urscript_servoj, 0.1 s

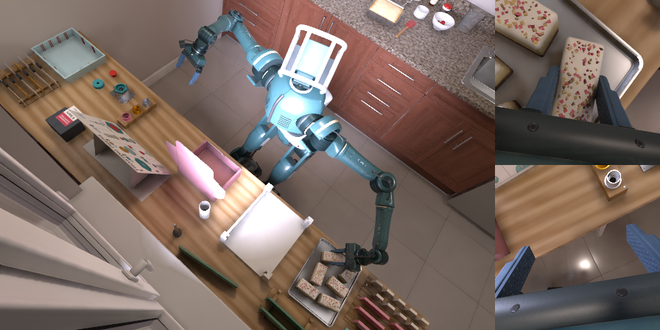R joints 91 100 -64 130 -90 82 31, 373 -397 271, 55 1 -83, 1 -100 0, 110. L joints 100 113 -116 67 -51 76 -100, 218 659 39, 40 -39 -83, -70 -72 0, 43. Torso joints 371. Base. Camera 816 514 1357, -35 -30 -89, -82 56 14
servoj([1.5856, 1.7405, -1.1162, 2.2726, -1.5669, 1.4227, 0.5434]) # right
rq_move(0) # right
servoj([1.7422, 1.9703, -2.0309, 1.1669, -0.8970, 1.3204, -1.7435]) # left
rq_move(156) # left
set_torso([0.371])
set_base([0.000, 0.000, 0.0000])

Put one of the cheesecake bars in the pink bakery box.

servoj([1.5853, 1.7428, -1.1172, 2.2720, -1.5660, 1.4207, 0.5411]) # right
servoj([1.7126, 1.9843, -1.9604, 1.1908, -0.9166, 1.3490, -1.7123]) # left
rq_move(162) # left
set_base([0.000, 0.000, -0.0001])
